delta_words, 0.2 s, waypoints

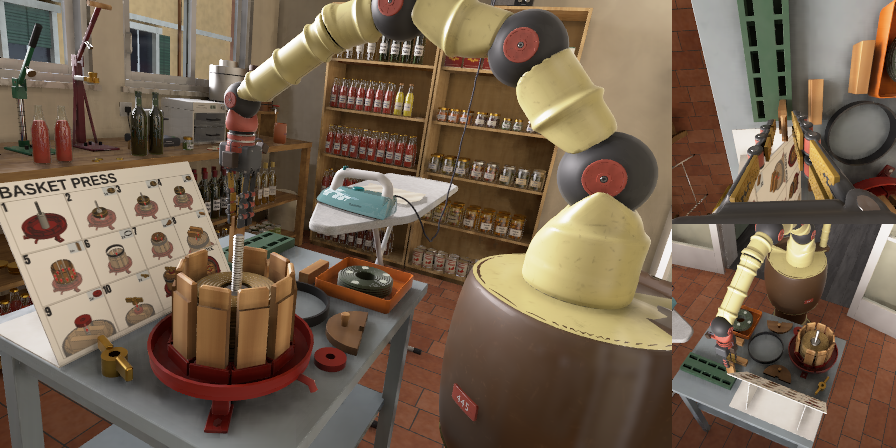R -207 319 1041, 1 100 0, 89 0 -46, 26. Base. Camera 460, 3 29 96, 99 -11 0

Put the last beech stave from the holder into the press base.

R up 1 near 1 tipaway 0 close 26 B500500500
